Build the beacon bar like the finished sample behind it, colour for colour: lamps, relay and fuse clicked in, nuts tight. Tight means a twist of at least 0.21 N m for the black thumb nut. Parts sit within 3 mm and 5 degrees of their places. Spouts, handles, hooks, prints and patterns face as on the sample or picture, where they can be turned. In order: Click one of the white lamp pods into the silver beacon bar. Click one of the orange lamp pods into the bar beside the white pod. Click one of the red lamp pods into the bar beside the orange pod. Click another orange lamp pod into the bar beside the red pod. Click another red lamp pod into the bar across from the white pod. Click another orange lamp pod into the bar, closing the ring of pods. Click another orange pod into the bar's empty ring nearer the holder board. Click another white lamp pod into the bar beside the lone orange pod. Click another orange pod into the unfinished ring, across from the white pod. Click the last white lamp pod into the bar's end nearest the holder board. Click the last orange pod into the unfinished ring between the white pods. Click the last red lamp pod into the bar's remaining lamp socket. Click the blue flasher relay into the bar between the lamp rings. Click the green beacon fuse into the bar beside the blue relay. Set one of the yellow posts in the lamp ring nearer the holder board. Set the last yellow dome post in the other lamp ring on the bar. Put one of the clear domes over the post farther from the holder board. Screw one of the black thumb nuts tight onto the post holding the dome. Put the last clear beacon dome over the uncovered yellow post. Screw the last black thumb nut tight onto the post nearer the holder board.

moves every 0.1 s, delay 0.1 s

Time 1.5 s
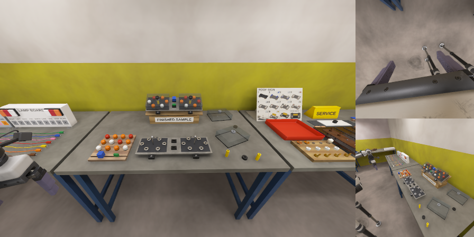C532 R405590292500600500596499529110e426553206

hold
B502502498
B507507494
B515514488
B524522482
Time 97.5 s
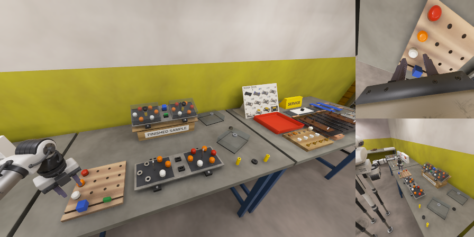C532 R395631318500600500554500584042e411580229

R500500500
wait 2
R500508500
R500516500
R500521500
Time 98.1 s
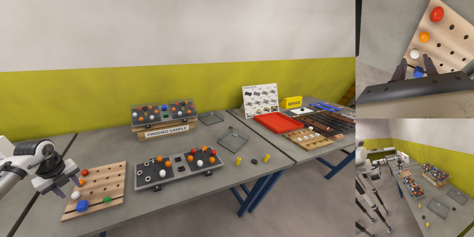C532 R395632318500600500554500584042e411581229

R501521500
R501518500
R500513500
R500507500
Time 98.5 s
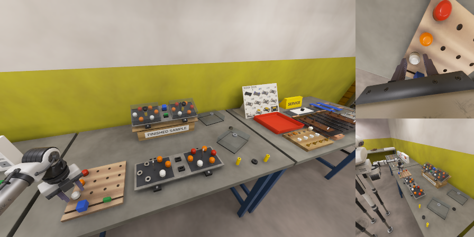C532 R395640318500600500554500584042e410586228

hold
hold
R500500500500500500477
hold
hold
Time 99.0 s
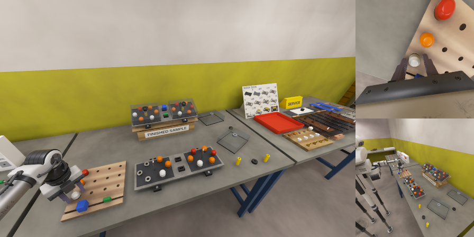C532 R395642318500600500554500584042e410587228

hold
hold
hold
hold
R500500500500500500490
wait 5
R500492501
R503484501
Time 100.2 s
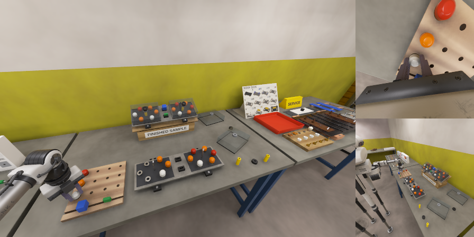C532 R395642318500600500554500584026e410587228

R513479505e500485502
R527480510
R540482515
R547484517
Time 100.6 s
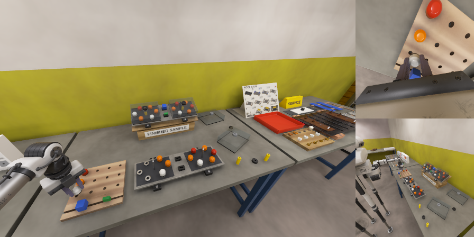C532 R400633319500600500554500584026e410581230

R551488518e497493519
R552490519e497491521
R553491520e498489527
R553493520e498493528
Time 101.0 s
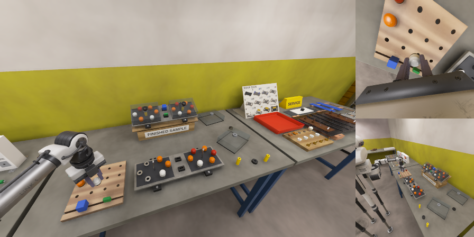C532 R420629326500600500554500584026e409579237

R553492519e499493531
R552493519e500493533
R551495519e502494537
R548497518e503495536
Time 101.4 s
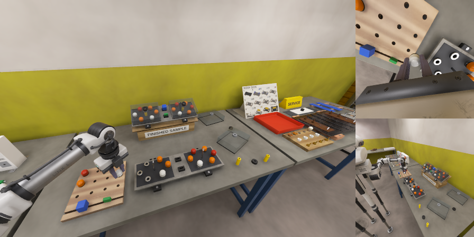C532 R441626334500600500554500584026e409576250

R538500514501500500500e504498530
R526503509e503498519
R513503504
hold
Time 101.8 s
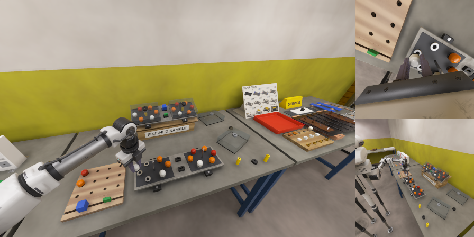C532 R457626340499600500554500584026e410574262

hold
hold
R499507501
R499513502
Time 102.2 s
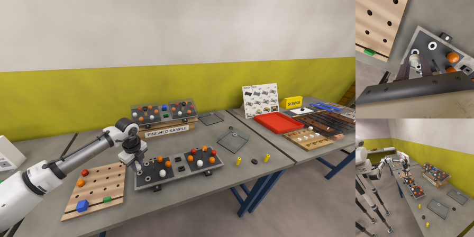C532 R458626340500600500554500584026e411574263

R499514502
R500511501
R500511500
R500511500
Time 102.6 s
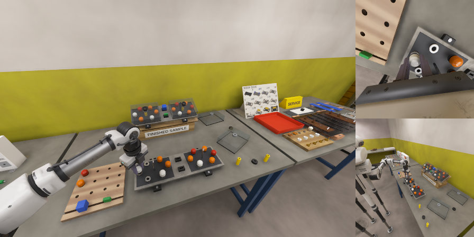C532 R458632341500600500554500584026e410577264

R500514500
R500516500
R500516500
R500518500
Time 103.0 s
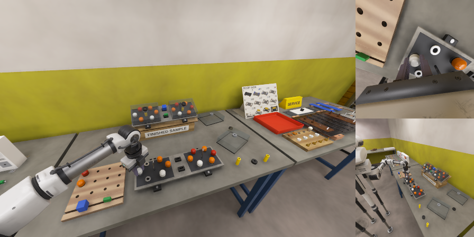C532 R458635341499600501554499584026e410579264

R500510500
R500501500
R500499500e500496499
R500498500
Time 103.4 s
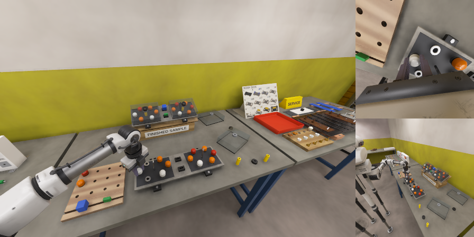C532 R458634341500600501554500584026e410579263

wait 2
R499499500499500500516
hold
R499500500
hold
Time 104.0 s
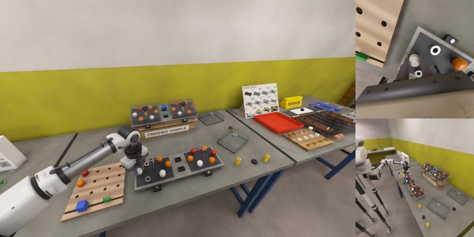C532 R458635341500600500554500584026e410578263

hold
hold
hold
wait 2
R500490500
